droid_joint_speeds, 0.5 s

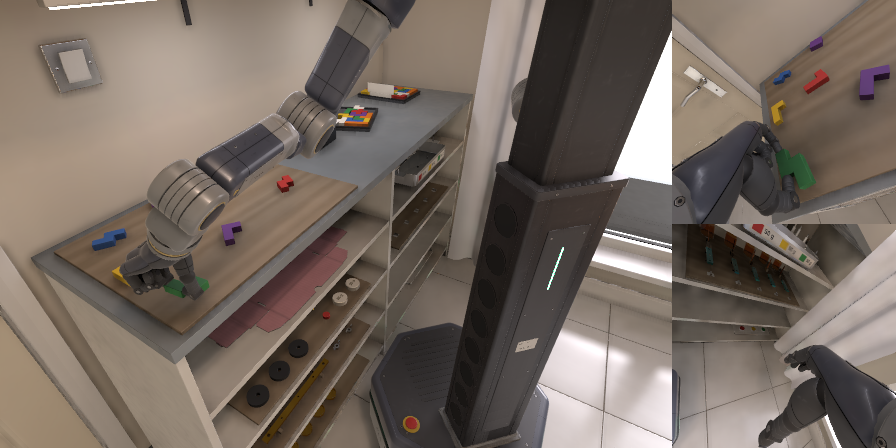R joints -24 17 143 51 25 -59 -136, 220 -330 625, 0 0 -100, 100 1 0, 96, tips 15 -12 123, 21 106 124, 4 106 125, -13 107 122, -28 104 102. L joints 100 40 51 62 7 -91 -92, -103 643 909, 0 0 -100, -62 -78 0, 21, tips 17 -22 106, 17 -71 108, 7 -44 63, -10 -42 57, -22 -41 52. Torso joints 718. Base. Camera -590 474 1327, 81 -16 -56, -22 -97 -4

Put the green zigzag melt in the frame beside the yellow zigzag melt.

[0.00, 0.00, 0.00, 0.00, 0.00, 0.00, 0.00, 0.00, 0.000, 0.000, 0.000, 0.000, 0.000, 0.000, 0.000, 0.000, 0.000, 0.000, 0.000, 0.000, 0.000, 0.000, 0.000, -0.47, -0.26, 0.04, 0.49, 0.16, -0.15, 0.23, 0.94, 0.000, 0.000, 0.000, 0.000, 0.000, 0.000, 0.000, 0.000, 0.000, -0.002, -0.001, -0.001, 0.000, 0.000, 0.000, 0.000, 0.000, 0.000, 0.000]
